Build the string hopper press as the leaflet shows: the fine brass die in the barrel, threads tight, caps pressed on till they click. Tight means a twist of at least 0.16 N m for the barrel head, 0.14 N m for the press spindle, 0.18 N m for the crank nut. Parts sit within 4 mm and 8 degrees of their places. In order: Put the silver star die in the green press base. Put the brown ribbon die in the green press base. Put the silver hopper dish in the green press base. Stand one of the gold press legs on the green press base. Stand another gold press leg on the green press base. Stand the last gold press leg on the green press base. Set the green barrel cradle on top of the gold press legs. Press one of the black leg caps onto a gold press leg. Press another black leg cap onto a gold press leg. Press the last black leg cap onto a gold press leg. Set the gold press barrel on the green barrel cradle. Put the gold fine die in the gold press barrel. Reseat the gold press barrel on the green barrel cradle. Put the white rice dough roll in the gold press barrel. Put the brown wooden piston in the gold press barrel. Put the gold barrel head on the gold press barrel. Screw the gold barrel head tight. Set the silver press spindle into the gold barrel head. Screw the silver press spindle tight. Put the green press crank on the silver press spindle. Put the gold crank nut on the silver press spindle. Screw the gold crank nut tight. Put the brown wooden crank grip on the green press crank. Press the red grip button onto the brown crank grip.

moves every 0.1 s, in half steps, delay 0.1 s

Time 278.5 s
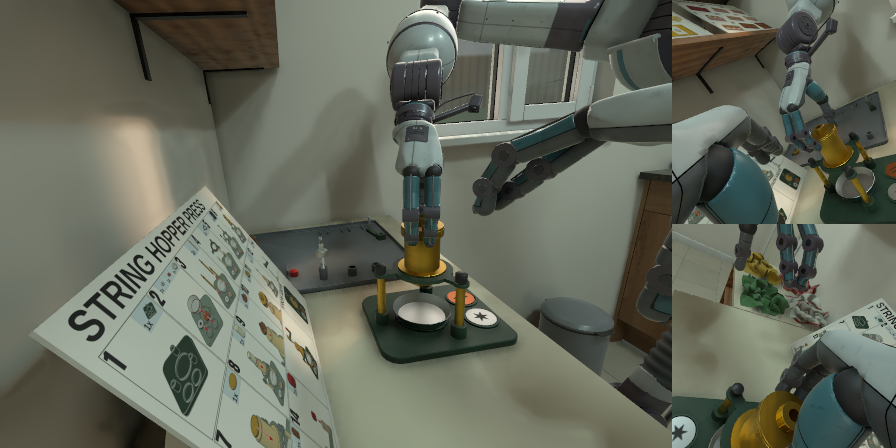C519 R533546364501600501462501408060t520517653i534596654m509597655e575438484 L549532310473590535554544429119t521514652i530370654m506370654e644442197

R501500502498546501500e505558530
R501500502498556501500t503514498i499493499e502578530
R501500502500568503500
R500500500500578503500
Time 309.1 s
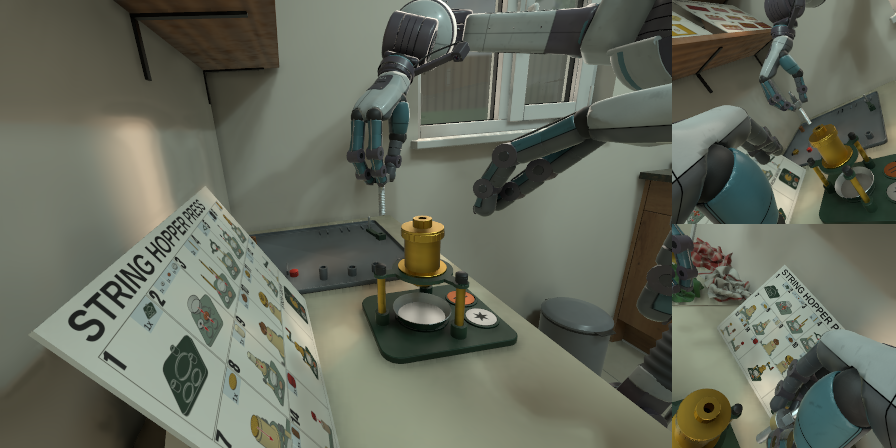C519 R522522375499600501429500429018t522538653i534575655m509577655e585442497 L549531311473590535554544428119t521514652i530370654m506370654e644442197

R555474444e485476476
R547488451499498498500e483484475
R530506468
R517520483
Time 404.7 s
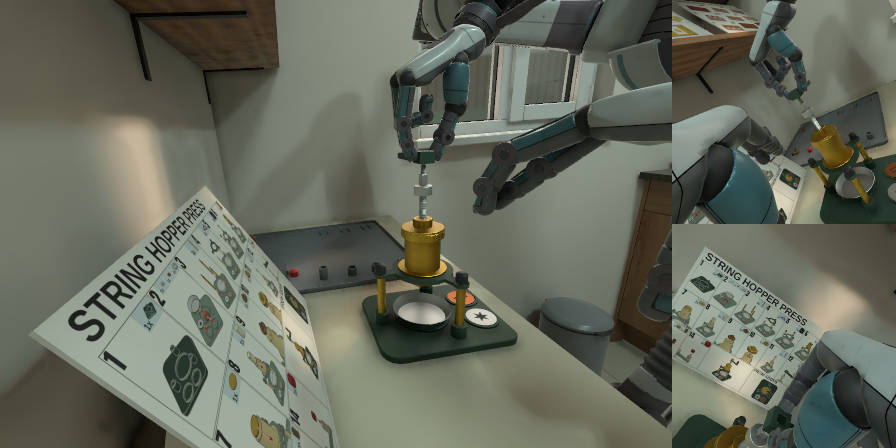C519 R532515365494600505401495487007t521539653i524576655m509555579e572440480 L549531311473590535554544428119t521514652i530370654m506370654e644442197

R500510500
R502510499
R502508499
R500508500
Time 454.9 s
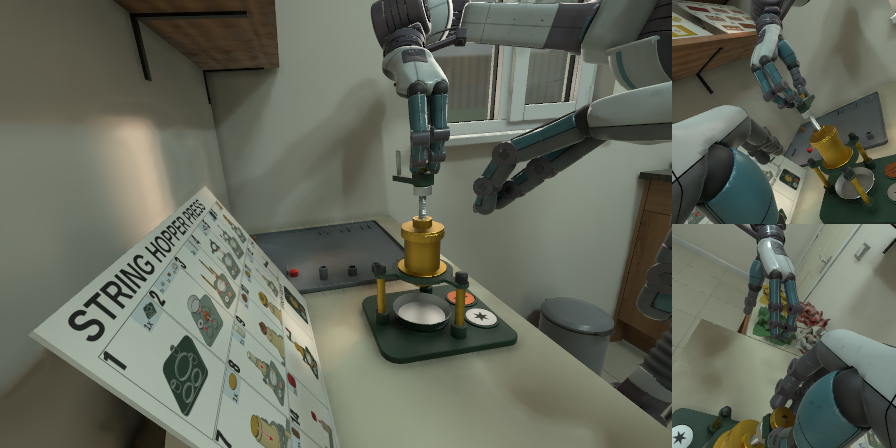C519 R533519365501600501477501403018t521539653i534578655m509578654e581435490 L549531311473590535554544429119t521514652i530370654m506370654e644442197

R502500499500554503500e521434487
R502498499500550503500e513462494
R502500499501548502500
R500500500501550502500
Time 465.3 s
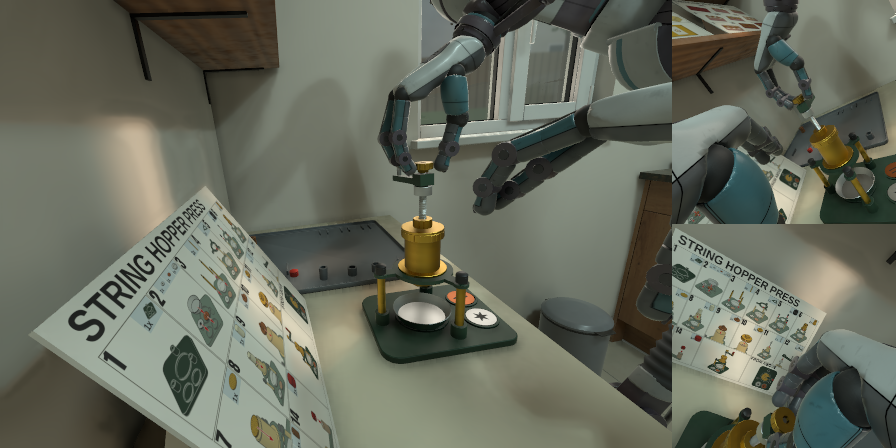C519 R533519364500600502401500488029t521534653i534583655m509583655e576418472 L549531311473590535554545429119t521514652i530370654m506370654e644442197

R500500503497418500500
R497498503497422500500
R497500503497428497500e527520549
R496500501497434497500
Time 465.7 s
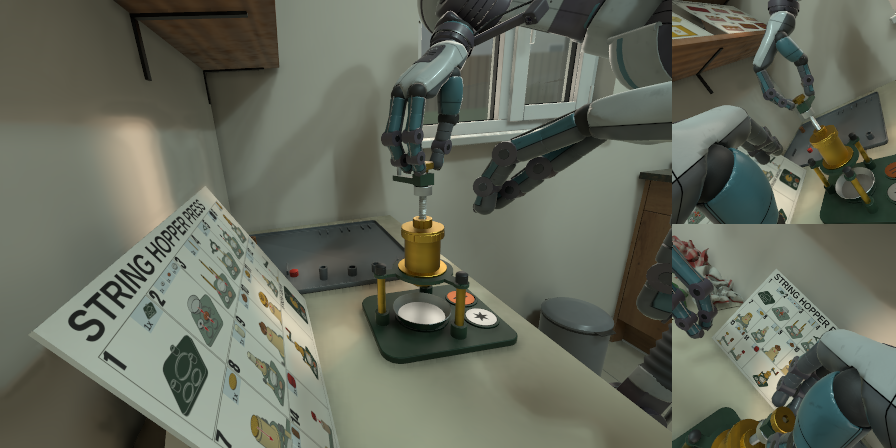C519 R533519365499600502423501436029t521534653i534583655m509583654e583423485 L549531311473590535554544429119t521514652i530370654m506370654e644442197

R497498500497442497500
R497498500497448497500e502520514
R497500500499450498500
R496500501499450498500
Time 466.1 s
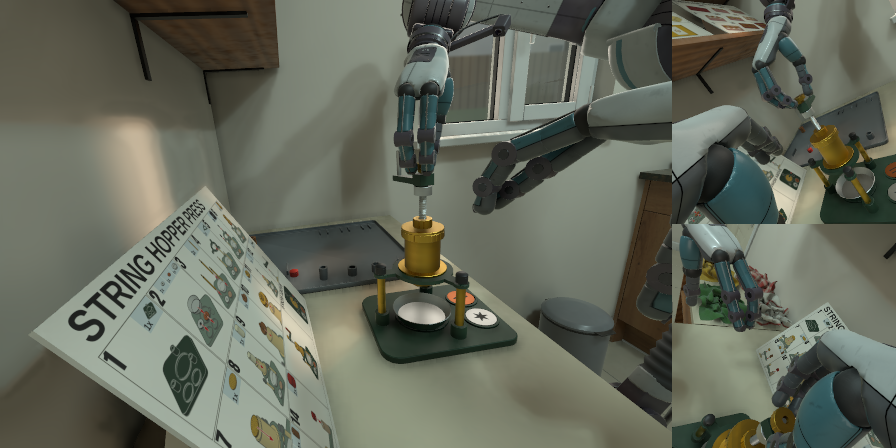C519 R533519365499600502454501411029t521534653i534583655m509583654e583427488 L549531311473590535554544429119t521514652i530370654m506370654e644442197

R497500503499448498500
R497502503499444496500e478572511
R498502501500438497500
R499500498500432497500e464566483
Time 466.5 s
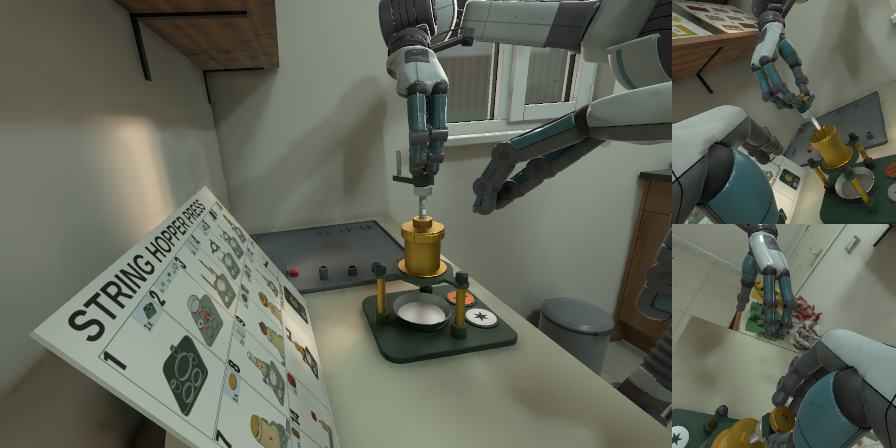C519 R532519365499600501493501400029t521534653i534583655m509583654e579440491 L549531311473590535554544428119t521514652i530370654m506370654e644442197

R500502497500430497500
R499500496500440497500e463542466
R500500497502454496500
R502500499502474496500
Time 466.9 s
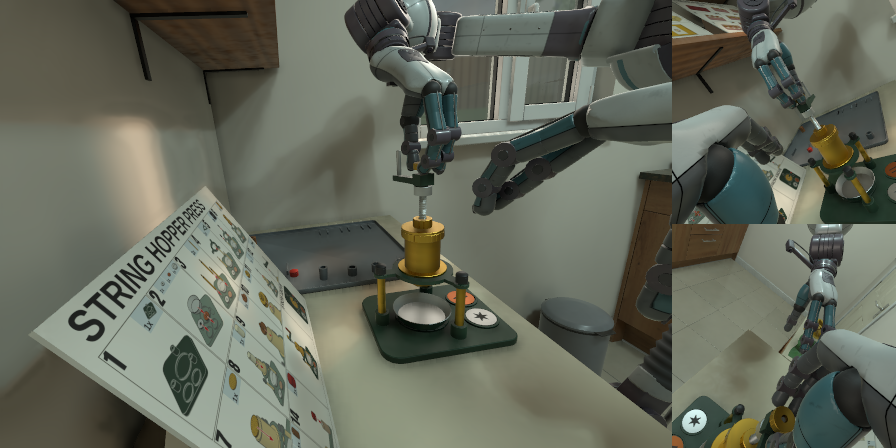C519 R532519365499600501536501407029t521534653i534583655m509583654e572450485 L549531311473590535554544428119t521514652i530370654m506370654e644442197

hold
hold
hold
R500500500500502500500t500502500i500497500m500498500
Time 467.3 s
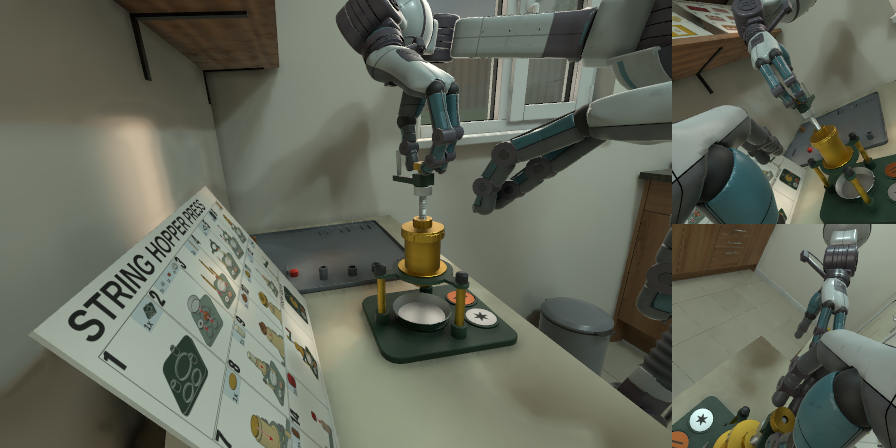C519 R533519365500600501540501408029t521534653i534583655m509583654e571451484 L549531311473590535554544428119t521514652i530370654m506370654e644442197

Rt500506500i500493500m500495500
R500500500500504500500
Rt500505500i500493500m500495500
Rt500501499i499497499m500499500
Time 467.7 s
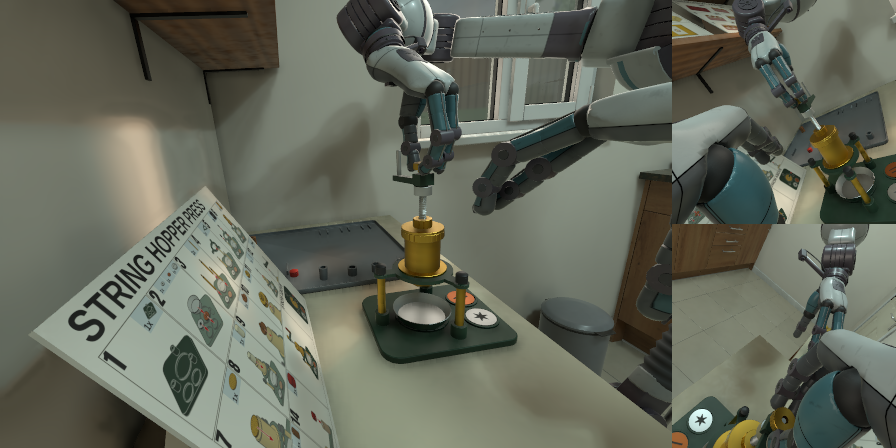C519 R532519365500600501538501407021t521537654i534578656m509579655e572450485 L549531311473590535554544429119t521514652i530370654m506370654e644442197

R500500500500506500500t501507498i499495498m500497499
R498500501500520500500t502512496i499493497m499495497e512484511
R498500501500536500500t502516495i499492497m499494497
R500498503498556501500t502515496
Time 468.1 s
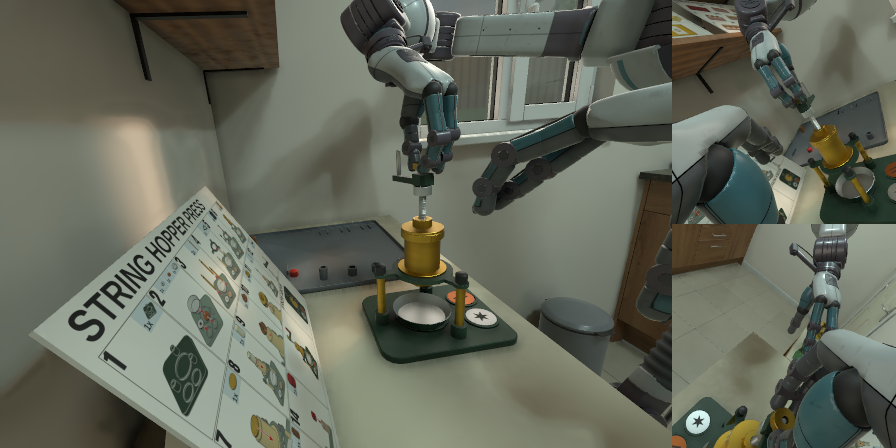C519 R532519365500600501525501403019t521538653i534577655m509577654e574448487 L549531311473590535554544429119t521514652i530370654m506370654e644442197

R501498502498570501500i498492498e540444531
R503498500498570501500
R502498499498564501500
R502498499498558501500e529418491
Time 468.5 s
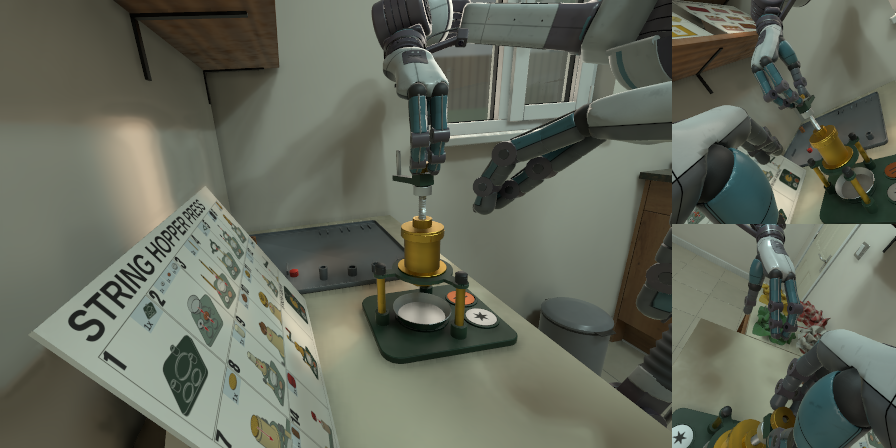C519 R533519365501600501477501403018t521539653i534578655m508578654e581436490 L549531311473590535554544429119t521514652i530370654m506370654e644442197

R502498499500554503500e522422483
R502498499500550503500e514454488
R502498499500550500500e503482492
R500498500500552500500
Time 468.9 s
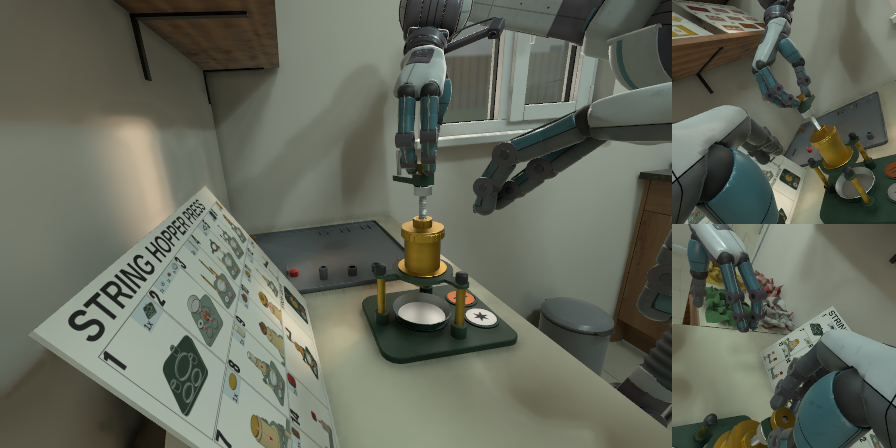C519 R533519365501600501442501418018t521539653i534577655m508578654e584425488 L549531310473590535554544429119t521514652i530370654m506370654e644442197

R500498500501556502500
R502498499501564502500
R502498499500572503500e481480463
R502500499500580503500
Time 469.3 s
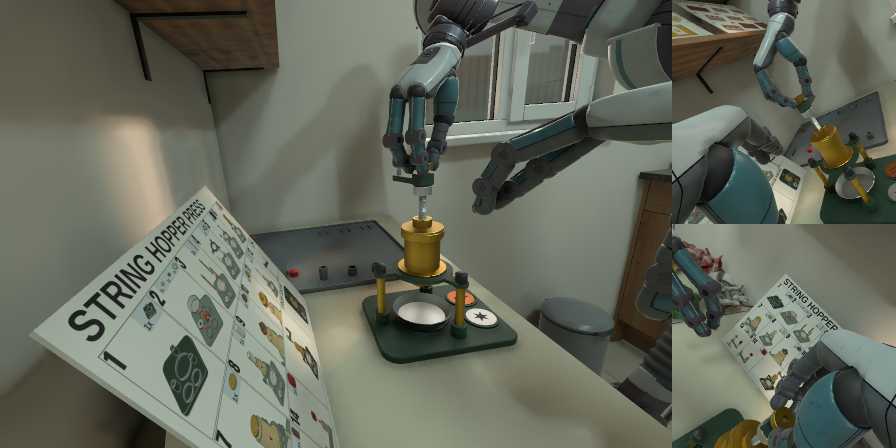C519 R533519365501600500412501452018t521539653i534577655m508578654e581422483 L549531311473590535554544428119t521514652i530370654m506370654e644442197

R500500497501584502500e463472424
R500500497503584500500
R500498497503584500500e461468401
R500500497503586500500
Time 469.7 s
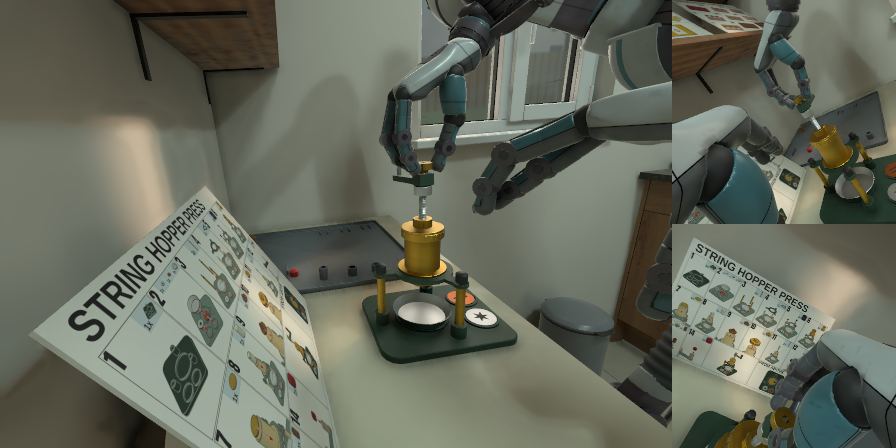C519 R533519364500600499400500510018t521539653i534578655m508578654e574417468 L549531311473590535554544428119t521514652i530370654m506370654e644442197

R502500499503586500500e464478398
R502500499503586500500
R500500497504586499500e468494406
R500500497503584497500e475496413
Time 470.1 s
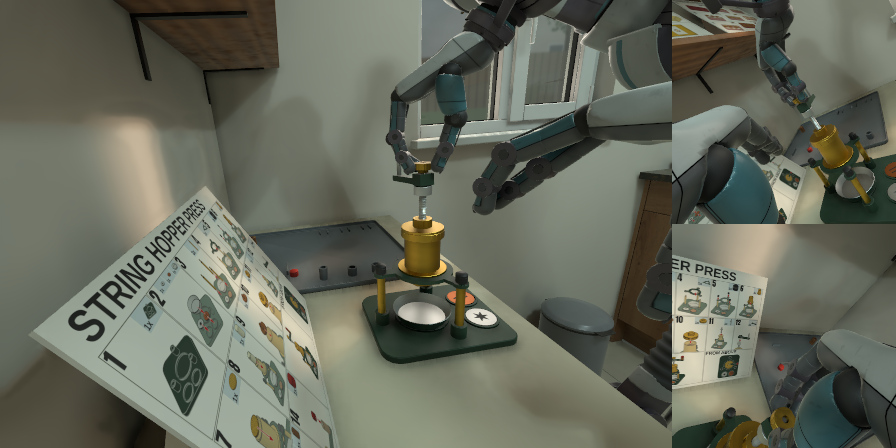C519 R533519364499600499425500566018t521539653i534577655m508578654e567415449 L549531311473590535554544428119t521514652i530370654m506370654e644442197

R499500498503580497500e486484417
R500500500503564497500
R500498500502546499500
R501500502502526499500
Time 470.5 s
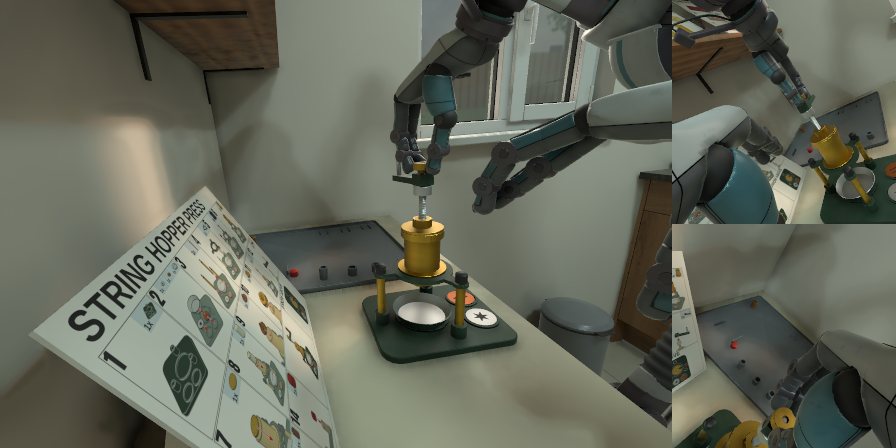C519 R532519364499600500462500593018t521539653i534577655m508578654e565414437 L549531310473590535554544428119t521514652i530370654m506370654e644442197

hold
hold
hold
hold
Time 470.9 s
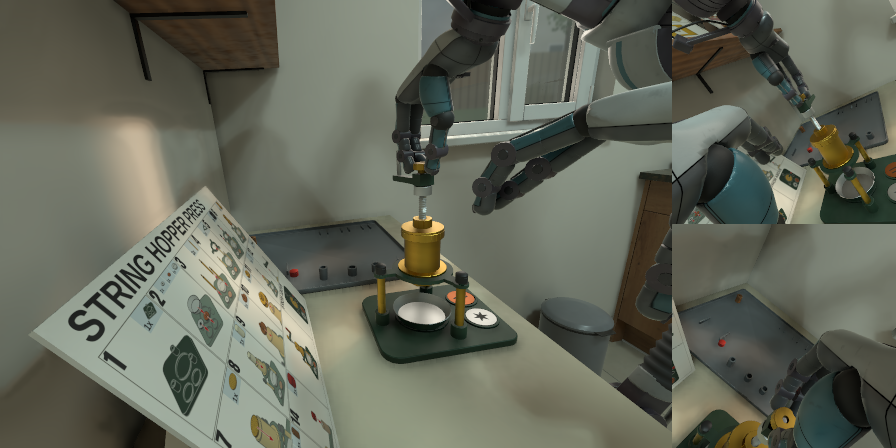C519 R532519364500600501466499594018t521539653i534577655m508578654e564414436 L549531311473590535554544428119t521514652i530370654m506370654e644442197

hold
R500500500500498500500t500507498i499495498m500497499
R501500502500492500500t499500500i500499500m500499500
R501498502500476500500t500499500i500501500m500501500
R503498500500460500500i500501500e513486521
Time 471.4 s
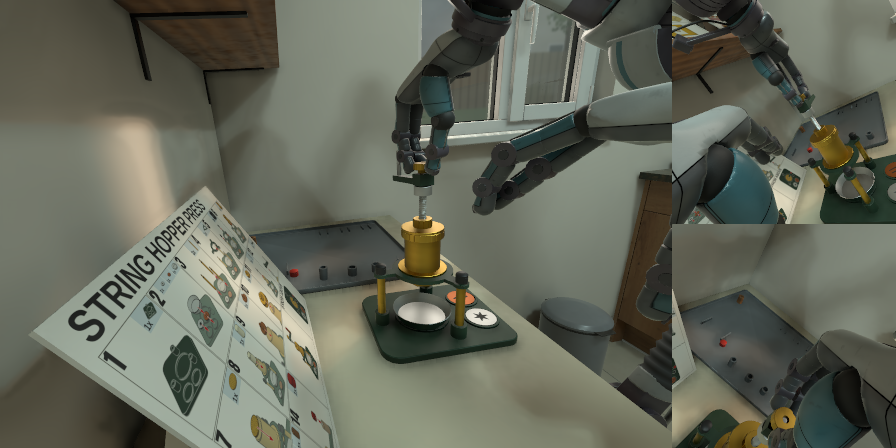C519 R532519364500600501462499593020t521537653i534578655m508578654e565414438 L549531311473590535554544429119t521514652i530370654m506370654e644442197

R502500499500440500500t500499500i500501500m500502500
R503500500500424500500i500501500m500502500
R501500502500416500500t500496500i500504500m500504500e525496577
R501500502499414498500m500504500
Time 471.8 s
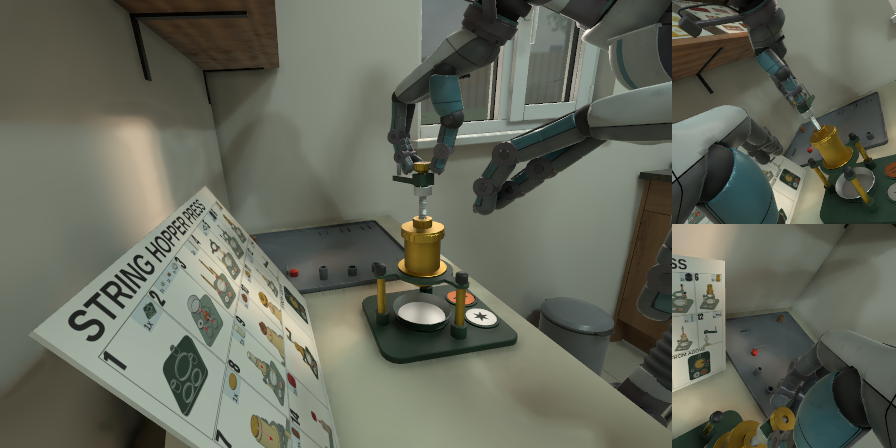C519 R533519364500600502425499566023t521536653i534580655m508580654e569412448 L549531310473590535554545429119t521514652i530370654m506370654e644442197

R500498503499414498500t500498500m500502500e532510597
R501500504497416500500i500502500
R501500504497416500500i499501500e537524603
R501502504497416500500i499500499m501499500
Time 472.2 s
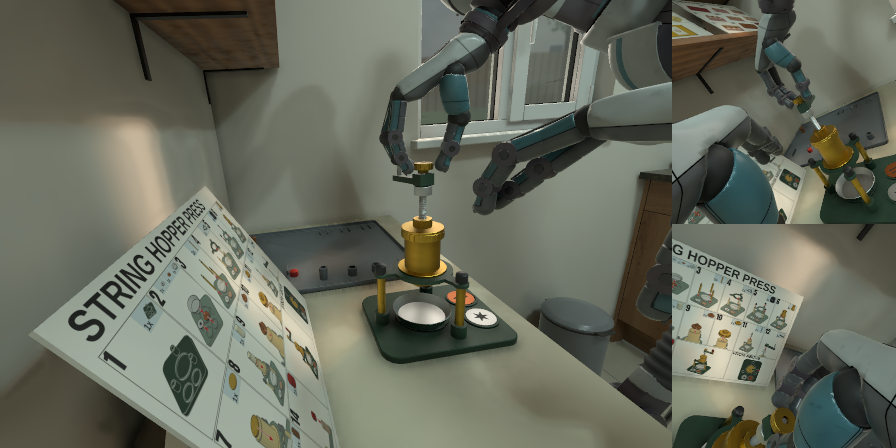C519 R533519364500600502401500510029t521534653i534583655m508583654e575415467 L549531311473590536554545429119t521514652i530370654m506370654e644442197

R500498503497416500500e541528592
R498502504497416500500
R497498503497420500500e534522563
R497500503497428497500
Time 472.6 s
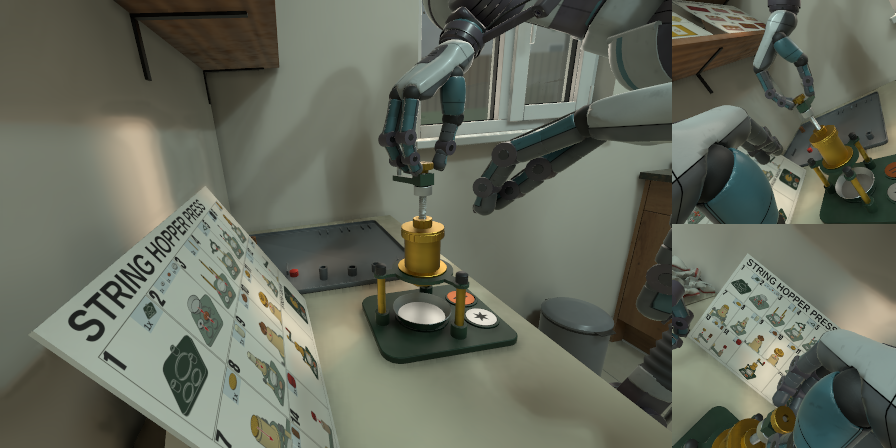C519 R533519365499600502412501452029t521534653i533583654m509582654e582420482 L549531311473590535554544429119t521514652i530370654m506370654e644442197

R497500500497436497500e513534542
R496500498497442497500e502552538
R496500501497448500500
R497500503497452500500
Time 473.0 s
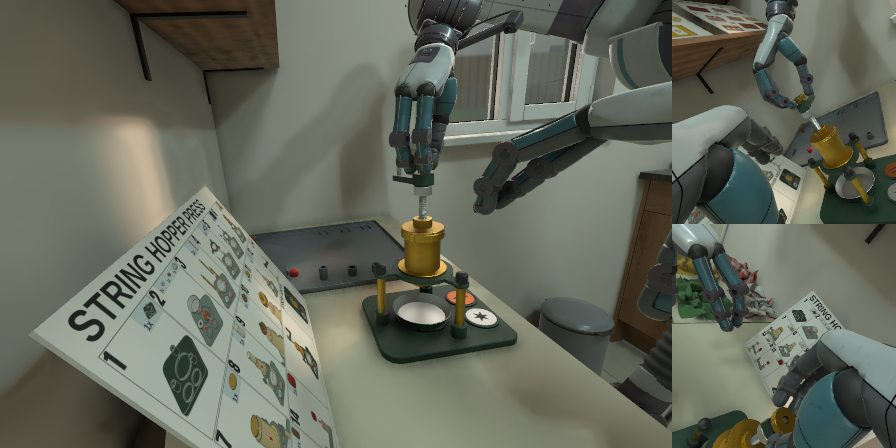C519 R533519365500600502443501418029t521534653i533583654m509582654e583427489 L549531310473590535554544429119t521514652i530370654m506370654e644442197

R498500501499450498500
R498500501500448497500
R497502500499444496500
R497502500499438496500e472566495
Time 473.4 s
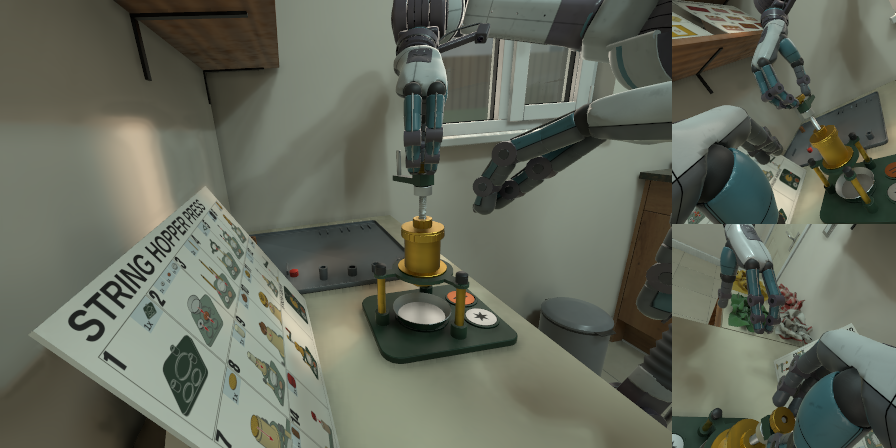C519 R533519365499600501477501403029t521534653i533583654m509582654e580439491 L549531311473590535554544428119t521514652i530370654m506370654e644442197

R497502500500430497500
R499500498500428497500
R500502497500440497500e464542468
R500502497500456497500
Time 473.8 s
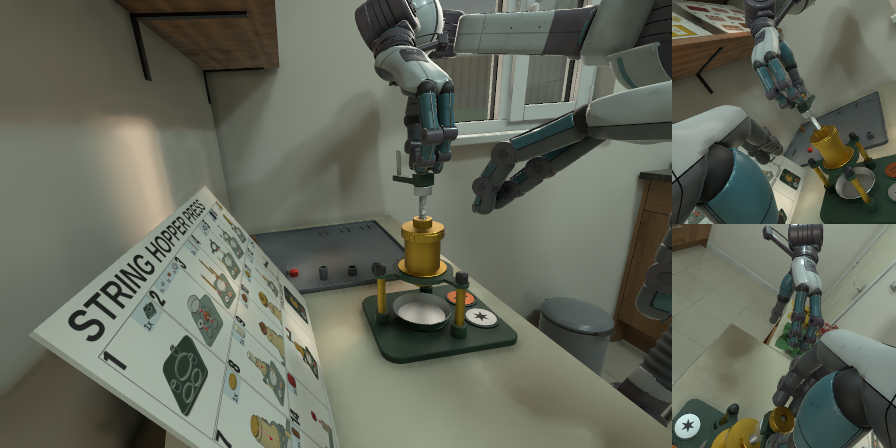C519 R532519365499600500525500403029t521534653i533583654m509582654e574450487 L549531311473590535554544428119t521514652i530370654m506370654e644442197

R500500497502476499500
R502500499502490499500
hold
hold
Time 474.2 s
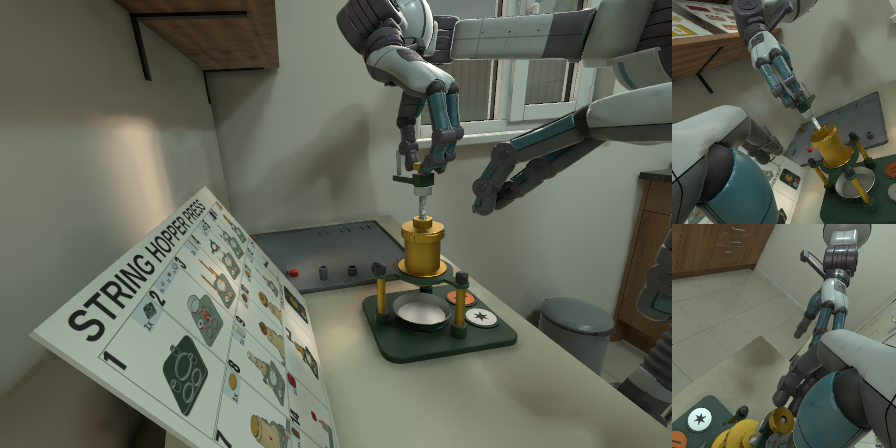C519 R532519365499600500540501408029t521534653i533583654m509582654e571452484 L549531311473590535554544428119t521514652i530370654m506370654e644442197

R500502500502502499500t500502500m500499500
R500500500502504499500t500505500i500497500m500495500
R500500500
R500500500500502500500t500504500i500497500m500495500
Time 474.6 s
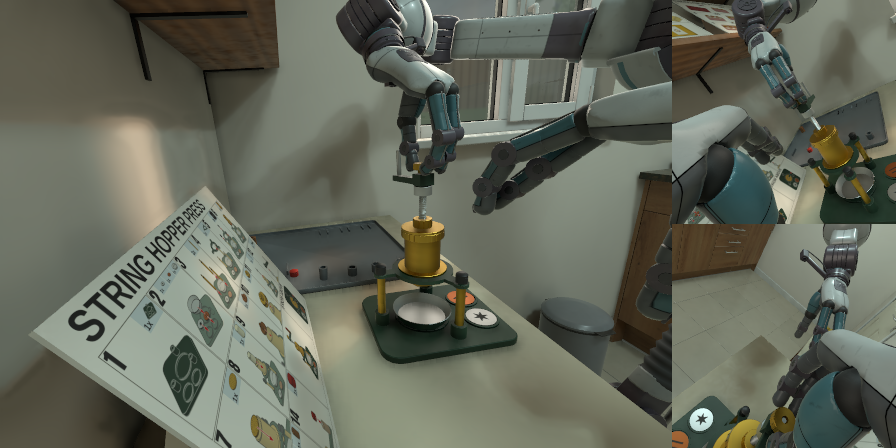C519 R532519365500600501539501408024t521536653i533582654m509580654e571451484 L549531311473590535554544428119t521514652i530370654m506370654e644442197

R500500500500502500500t500499500i500496500m499500500
R500500500500506500500m500501500
R498500501500520500500t500502499i500501500m500499499e513488515
R500500503500536500500t501508499i500500499m500496499
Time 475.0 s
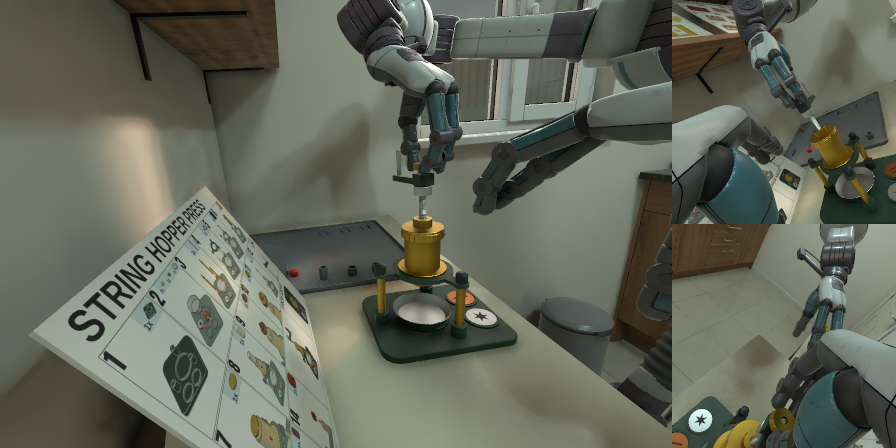C519 R532519365500600501535501406023t521536653i534579655m509579655e572451485 L549531311473590535554544429119t521514652i530370654m506370654e644442197

R500500503498556501500t501512497i500498499m500494498e533464532
R501500502498570501500t502512497i499494499m500494498
R503498500498570501500t502512497i499494499m500493498e537432518
R504498499498564501500t503513497m499491497
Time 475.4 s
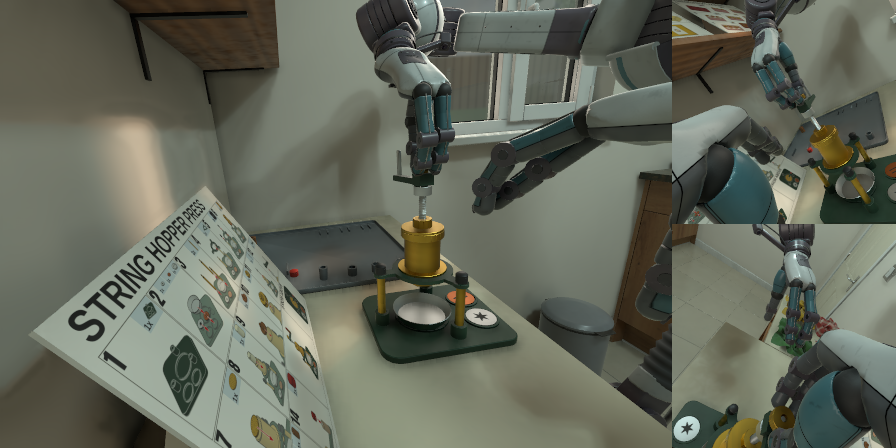C519 R532519365501600501494502400020t520539653i534579654m510579655e579441490 L549531311473590535554544428119t521514652i530370654m506370654e644442197

R503498497498558501500
R502500499498556501500i499494498e522426486
R502498499500552503500e515440484
R504498499500550503500e506480495
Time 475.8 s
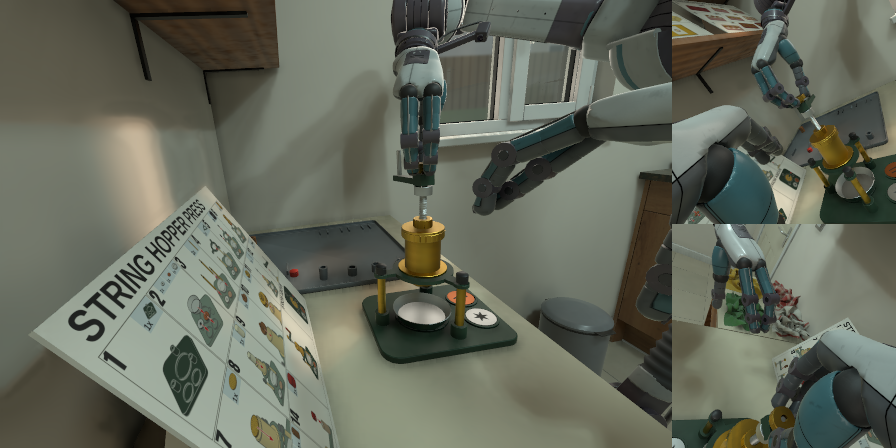C519 R532519365501600501454501411019t521539653i533579654m509577654e583427489 L549531311473590535554544428119t521514652i530370654m506370654e644442197

R503500497500554503500
R502500499500558500500
R502498499501564502500
R503500497501572502500
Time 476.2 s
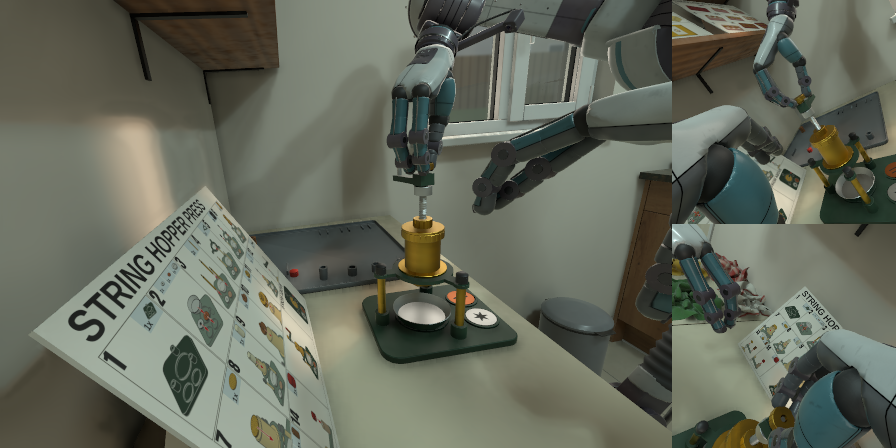C519 R533519365501600501423501436019t521539653i533579654m509577654e582426486 L549531311473590535554544428119t521514652i530370654m506370654e644442197

R503500495500580503500e468478443
R502500496501584502500
R502500496501584502500e459468411
R500500494501584502500
